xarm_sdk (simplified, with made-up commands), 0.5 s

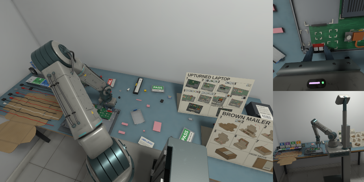R 268 -365 35, 0 0 -100, 100 0 0, 37. Base. Head -74 49. Camera -55 75 816, 18 -64 -75, -96 -27 0
arm.set_servo_cartesian([268.3, -365.4, 35.1, 179.9, 0.0, 90.3])
arm.set_gripper_position(287)
base.move(0.0, 0.0, 0.0)
head.move(-74.4, 48.7)

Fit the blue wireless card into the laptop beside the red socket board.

arm.set_servo_cartesian([265.8, -367.4, 51.5, 179.9, 0.0, 89.8])
